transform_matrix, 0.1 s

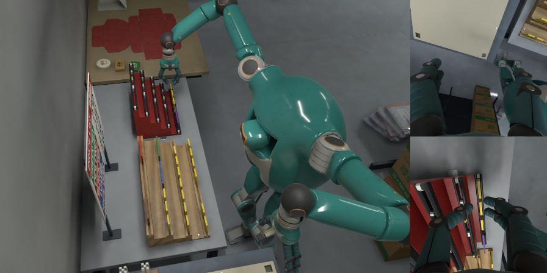R 245 -617 902, -1 -1 -100, -96 28 1, 19, tips 0 -19 146, 12 18 147, -12 18 147. L 331 407 1155, 1 0 -100, 0 -100 0, 126, tips 0 75 145, 12 -74 147, -12 -74 147. Base. Camera 717 689 2083, -30 -58 -76, -90 42 4
right matrix: -0.282 -0.959 -0.007 0.245 -0.959 0.282 -0.006 -0.617 0.008 0.005 -1.000 0.902; gripper: 0.019; thumb: 0.000 -0.019 0.146; index: 0.012 0.018 0.147; middle: -0.012 0.018 0.147
left matrix: 1.000 0.001 0.006 0.331 0.001 -1.000 0.000 0.407 0.006 0.000 -1.000 1.155; gripper: 0.126; thumb: 0.000 0.075 0.145; index: 0.012 -0.074 0.147; middle: -0.012 -0.074 0.147
base: 0.000 0.000 0.000

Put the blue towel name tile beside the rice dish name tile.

right matrix: -0.273 -0.962 -0.010 0.264 -0.962 0.273 -0.006 -0.577 0.009 0.008 -1.000 0.916; thumb: 0.000 -0.020 0.146
left matrix: 1.000 0.001 0.005 0.332 0.001 -1.000 0.000 0.407 0.005 0.000 -1.000 1.155
